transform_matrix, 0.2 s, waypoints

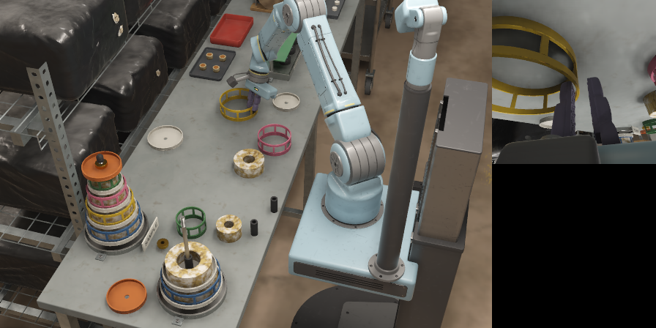R 455 -358 52, 15 27 -95, -87 50 0, 14. Base. Camera -85 1289 1382, 24 -70 -68, -95 -30 -3
matrix: -0.475 -0.866 0.155 0.455 -0.824 0.499 0.269 -0.358 -0.310 0.000 -0.951 0.052; gripper: 0.014
base: 0.000 0.000 0.000

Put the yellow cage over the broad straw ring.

matrix: -0.475 -0.866 0.154 0.455 -0.824 0.499 0.269 -0.358 -0.310 0.001 -0.951 0.053; gripper: 0.000
